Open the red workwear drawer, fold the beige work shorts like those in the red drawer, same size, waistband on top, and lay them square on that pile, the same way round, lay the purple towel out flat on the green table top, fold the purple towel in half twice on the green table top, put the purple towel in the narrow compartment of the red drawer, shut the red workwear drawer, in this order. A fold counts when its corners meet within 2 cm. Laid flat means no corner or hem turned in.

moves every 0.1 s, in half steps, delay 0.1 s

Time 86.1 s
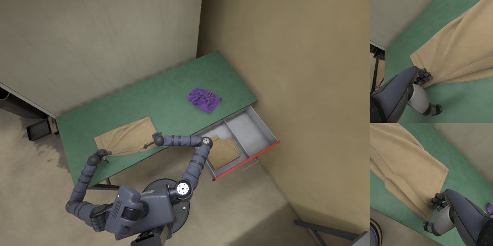C568 R449828342510598482455521587040t515519624i521574625m504574625r487575622l472577610e537771325 L351832312510598482545479413072t515497624i521410626m504409625r487409622l472407608e325805229

L509498479
L509498479
L507498485
L504500491
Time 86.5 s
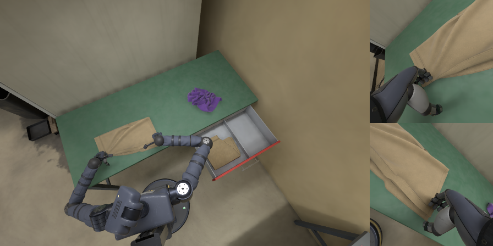C568 R449828342510598482455521587040t515519624i521574625m504574625r487575622l472577610e537771325 L353832307509598482545479413072t515497624i521410626m504409625r487409622l472407608e324804226

hold
hold
hold
R498500499
R496502500
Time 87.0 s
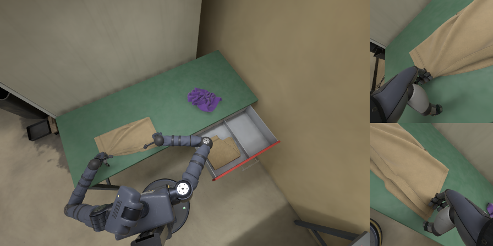C568 R449828342510598482455521587040t515519624i521574625m504574625r487575622l472577610e537771325 L353832307510598482545479413072t515497624i521410626m504409625r487409622l472407608e324804225

R488504500
R486508500
R486510500
R486512500
